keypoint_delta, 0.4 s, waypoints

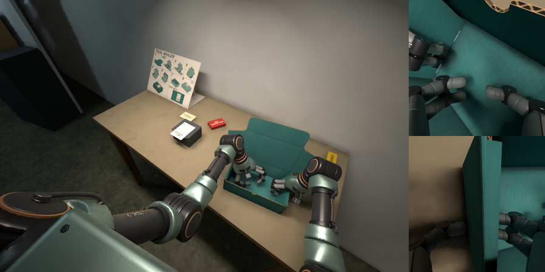R 323 685 329, -22 97 11, -87 -24 43, 30, tips 0 -22 127, 12 26 129, -12 24 129. L 217 677 381, 48 84 -25, -88 46 -14, 25, tips 0 20 127, 12 -22 130, -12 -22 131. Base. Camera 694, 0 71 71, 100 0 0

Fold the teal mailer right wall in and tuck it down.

R524506492454489521487488505t500505499i500496500m500491499 L495524500500501497517488499t500510506i500499500m500500500 B500500500
